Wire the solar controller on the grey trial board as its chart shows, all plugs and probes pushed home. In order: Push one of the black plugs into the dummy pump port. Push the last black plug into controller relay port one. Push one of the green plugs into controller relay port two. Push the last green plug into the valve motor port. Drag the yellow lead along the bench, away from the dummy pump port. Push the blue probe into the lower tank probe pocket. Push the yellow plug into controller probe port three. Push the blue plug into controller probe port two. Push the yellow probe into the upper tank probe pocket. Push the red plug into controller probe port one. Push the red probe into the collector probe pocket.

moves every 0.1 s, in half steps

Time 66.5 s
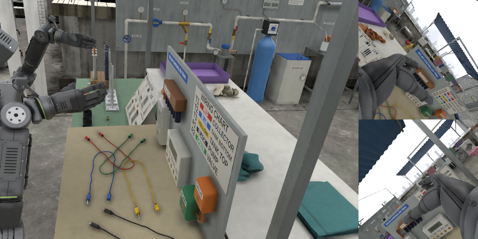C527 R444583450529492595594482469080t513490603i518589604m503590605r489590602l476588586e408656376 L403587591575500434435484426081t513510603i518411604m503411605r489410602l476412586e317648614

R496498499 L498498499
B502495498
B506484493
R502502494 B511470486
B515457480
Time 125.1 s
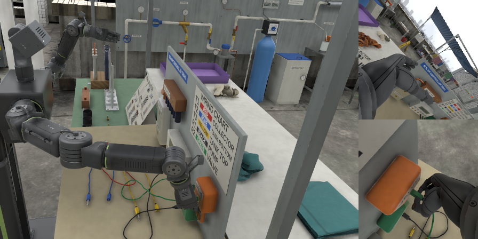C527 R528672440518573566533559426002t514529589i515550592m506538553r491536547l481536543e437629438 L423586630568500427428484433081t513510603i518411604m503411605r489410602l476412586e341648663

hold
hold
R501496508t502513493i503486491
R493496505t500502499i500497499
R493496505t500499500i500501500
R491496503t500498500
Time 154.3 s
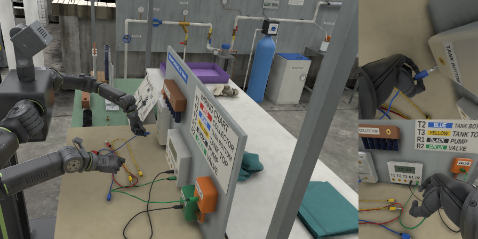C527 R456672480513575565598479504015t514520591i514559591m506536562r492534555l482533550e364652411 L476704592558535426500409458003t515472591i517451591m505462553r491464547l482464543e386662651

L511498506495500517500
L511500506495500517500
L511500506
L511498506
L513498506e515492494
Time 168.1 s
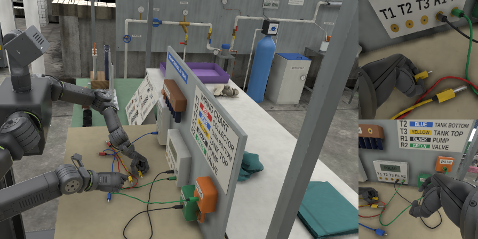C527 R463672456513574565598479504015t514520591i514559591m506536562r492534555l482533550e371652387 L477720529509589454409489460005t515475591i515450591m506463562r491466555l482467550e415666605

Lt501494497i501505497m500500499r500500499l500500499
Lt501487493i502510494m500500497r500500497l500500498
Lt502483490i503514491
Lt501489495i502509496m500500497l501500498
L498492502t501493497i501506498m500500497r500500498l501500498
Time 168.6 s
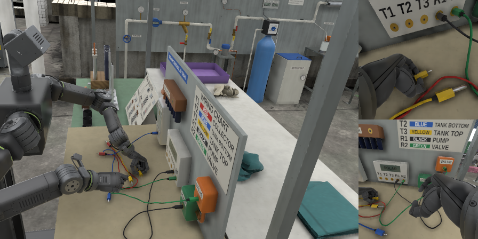C527 R463672456513574565598479504015t514520591i514559591m506536562r492534555l482533550e371652387 L477720528509589454409488460003t515473590i517451591m506463558r491466553l482467548e415666605

L498482502r500500498
L500462502m500500497r500500498l500500498
L500440500498496500500r500500498l500500498
L503428496493486503500
L510428491486470510500m500500498r500499498l500499498e521460493
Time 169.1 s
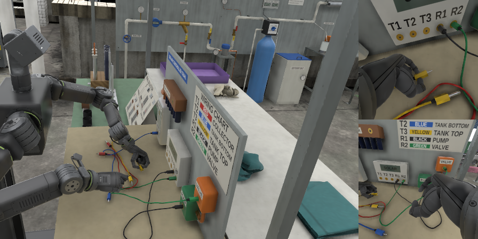C527 R463672456513574565598479504015t514520591i514559591m506536562r492534555l482533550e371652387 L478710528510588453411487456003t515473590i516451591m506463555r492466550l482467545e416662606

L514442488477454514500e532454479
L519460485473446518500e535450473
L519476485473442518500t501492497i501507497m500499499r500499498l500499499e534454469
L519482485473440518500t501490496i501509496e535452463
L519484483472440520500t501488494i501511494e533454461
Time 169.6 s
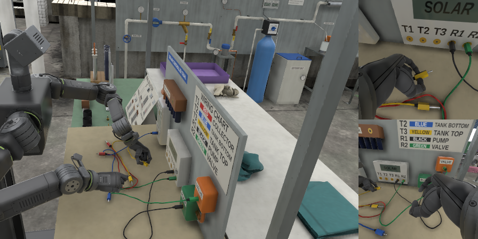C527 R463672456513574565598479504015t514520591i514559591m506536562r492534555l482533550e371652387 L482703525520580443436467431004t515473590i517451591m506462553r492465547l482465543e423653601

L519484483470438519500t502487493i501512494r500499499e528454464
L519486483470438519500t502485491i502513492e527454462
L519486483471440517500t502483490i503514491e525452462
L519486483473440518500e523454459
L519484483473440518500t502486492i503513492e521460457
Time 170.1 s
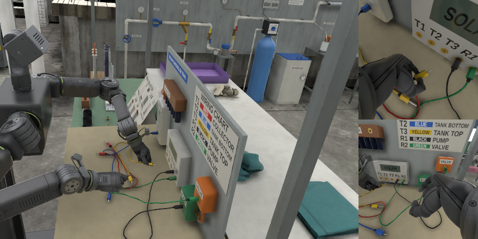C527 R463672456513575565598479504015t514520591i514559591m506536562r492534555l482533550e371652387 L487701521536571439475445421003t515472590i515451591m506462553r492464547l482465543e428644593

L517484483470440519500t502485492i503514492e517478462
L517484481470440519500t502484491i503514491e515482462
L523490486473444518500e512486466
L532498491480454513500e513494462
L537508496484466509500
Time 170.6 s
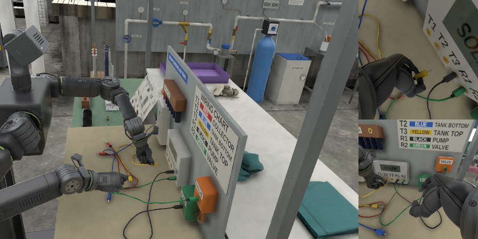C527 R463672456513574565598479504015t514520591i514559591m506536562r492534555l482533550e371652387 L493699517550565444512430430003t516472590i516451591m506462553r492464547l482465543e431640585

L540514503
L535516508
L527514509t501486492i502513492
L517510507t500491495i501509495m500500499l500500499
Lt500493497i500506497
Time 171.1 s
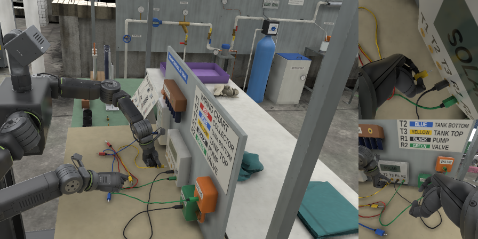C527 R463672456513575565598479504015t514520591i514559591m506536562r492534555l482533550e371652387 L499702518553565445517428433003t515473590i515451591m506462552r492464547l481465543e432642581

hold
Li501506497
hold
hold
L503498505500496498500
L509498508500494498500
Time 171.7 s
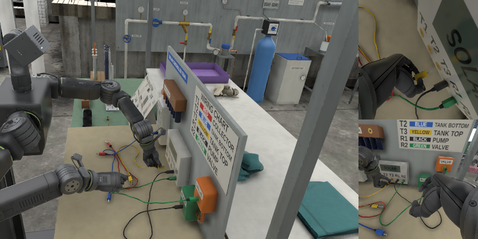C527 R463672456513574565598479504015t514520591i514559591m506536562r492534555l482533550e371652387 L500702519553564445517428433004t515473590i515451591m506462552r492464546l481465542e432642581

L511498508501492496500
L511498506500492498500
L511498506
L511498506
L511498506
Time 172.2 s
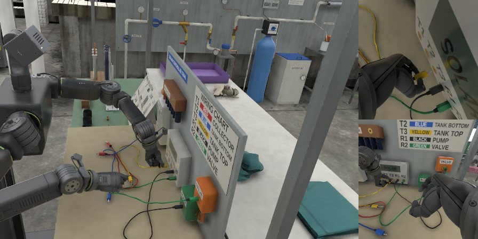C527 R463672456513574565598479504015t514520591i514559591m506536562r492534555l482533550e371652387 L503702520556564447520428433004t515473590i515451591m506462552r492464546l481465542e433643579

L513498506
L510498504500500498500
hold
hold
hold
L504498503t502491496i501507497m500500501l500500501
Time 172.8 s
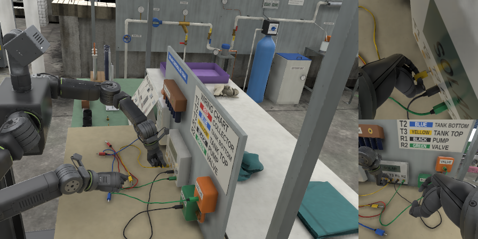C527 R463672456513574565598479504015t514520591i514559591m506536562r492534555l482533550e371652387 L505702520556564448519428433004t514473590i515451591m506462552r492464546l481465542e433643579

L506496503t502490495i501509496
L508496503t502487494i502511494
L509496506t503485492i503513492
L511498506t503483490i503515490l501500500
L511498504t504482489i504517489
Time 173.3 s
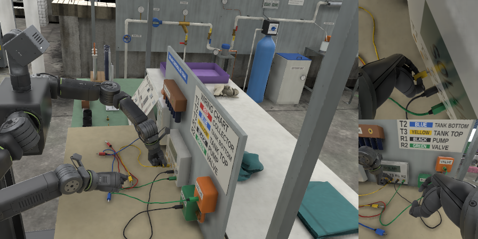C527 R463672456513574565598479504015t514520591i514559591m506536562r492534555l482533550e371652387 L506701521557564448519428433003t514472590i515451591m506462553r492464546l481465543e433643578

L511498504t504479487i505520486
L511496504t504478486i505521485
L513496506
L515496507i505522484
L515496507
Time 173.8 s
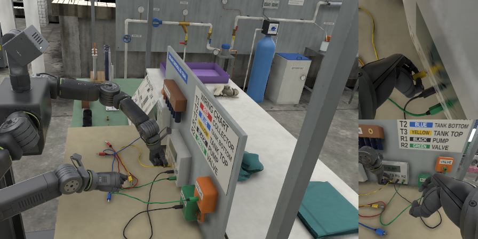C527 R462672456513574565598479504015t514520591i514559591m506536562r492534555l482533550e371652387 L507701521556564448519428433002t512471589i515450592m506462553r492464547l482465543e433643577

L517496507
L517498507
L519498507
hold
L511496506
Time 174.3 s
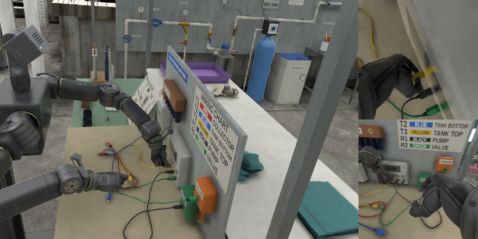C527 R463672456513574565598479504015t514520591i514559591m506536562r492534555l482533550e371652387 L509702521556564448520428433001t511470588i515450592m506462553r492464547l482465543e433644575

hold
hold
L501496504t507480488
L495496503t506486493i504517489m500501502r500501501l500500501
Lt504498500i501503496m500500505r500501503l500501503
L493494503t503508502i499492499m500501508r500502507l501503505
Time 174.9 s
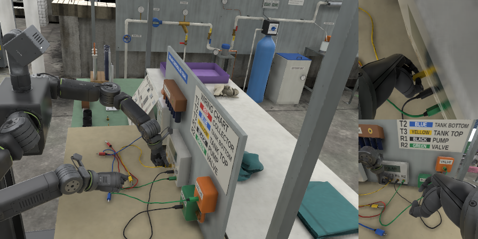C527 R463672456513574565598479504015t514520591i514559591m506536562r492534555l482533550e371652387 L508701521557564448519428433002t512471589i515450592m506463555r492465548l482465544e433643576

L484488509t503510502i499491499m500501507r500501505l501502506
L463478514t502511502i499491500
L426468516t500505500i499496500m500500503r500500502
L390460512500502500500i500499500m500500501
Re502500498 L370468500505514497500t499499499i500501500r500500502e480452572
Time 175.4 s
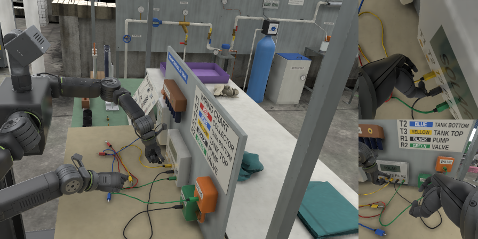C527 R463672456513574566598479504015t514520591i514559591m506536562r492534555l482533550e371652387 L499697523557564448519428433017t514481591i514440591m506464563r492466554l482467550e431639585

L368480488509526493500t500499500e481446554
L390500477516542491500e489458527
L418512472518552487500e497474506
L439518467521558485500
L449522467521560483500e503504494
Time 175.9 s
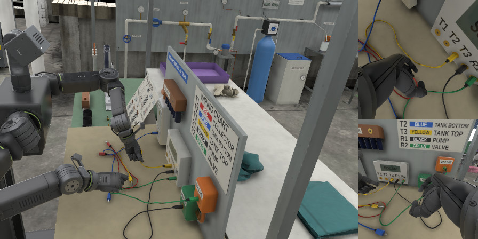C527 R463672456513574566598479504015t514520591i514559591m506536562r492534555l482533550e371651387 L479696519547565440494435424015t514480591i514441591m506464563r492466555l482467550e429632592

Re502506500 L451520467523562484500e503506494
L453520468523562484500
L455520468523562482500
L455520466521562481500
L455520466521560481500
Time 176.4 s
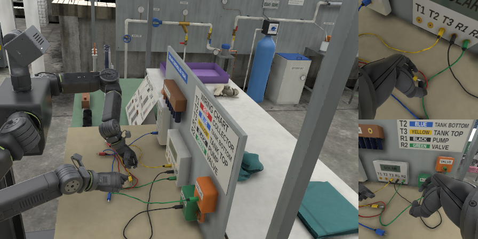C527 R463672456513574565598480504015t514520591i514559591m506536562r492534555l482533550e371652387 L469701511528571435453451427015t514480591i514441591m506464562r492466555l482467550e430632590

L455520466521560483500
L455520466523560484500
L455520466523562482500
L455520466523562482500
L455520466521562481500e505514481
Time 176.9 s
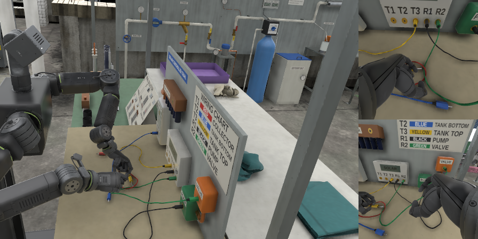C527 R463672456513574565598479504015t514520591i514559591m506536562r492534555l482533550e371652387 L460706504510579439420469448015t514480591i514441591m506464563r492466555l482467550e431631585

Re502500500 L453518464521560483500e504524487
L455520466521560483500e504534489
L461516469519552485500e506530491
L466514474514542486500e502524490
L475510482510532490500e502518490
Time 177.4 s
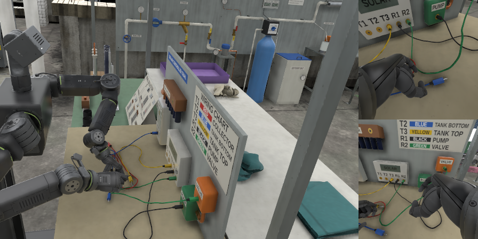C527 R463672456513574565598479504015t514520591i514559591m506536562r492534555l482533550e371653387 L451710498497587450403485480015t514480591i514441591m506464563r492466555l482467550e432636582

L482506489507522493500e501514496
L489504494505514497500e500512500
hold
hold
hold
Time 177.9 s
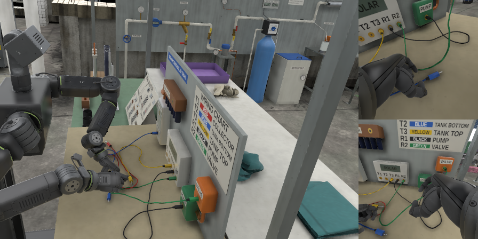C527 R463672456513574565598479504015t514520591i514559591m506536562r492534555l482533550e371652387 L449711496495589454401488490015t514480591i514441591m506464563r492466555l482467550e432638582

hold
L500506490
L500514476
L503526458500502500500
L504534450500504498500
L503536460
